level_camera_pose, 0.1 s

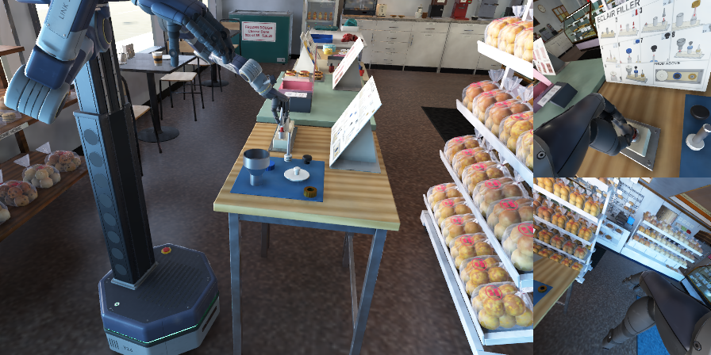R -122 138 722, 23 96 14, 95 -19 -26, 96, tips 15 -12 123, 21 106 124, 4 106 125, -13 107 122, -28 104 102. L 73 515 1431, 13 97 -19, -82 0 -58, 9, tips 15 -28 124, 16 -59 126, 7 -45 63, -10 -43 56, -22 -41 51. Base. Camera 1460, 1 48 88, 100 -2 0
R470534430523596514595481474096t500500500i500500500m500500500r500500500l500500500 L518629608513597481418500442009t500500500i500500500m500500500r500500500l500500500 B500500500

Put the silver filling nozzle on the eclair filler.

L518629608513597481418500442000t501490497i502510497m500501500
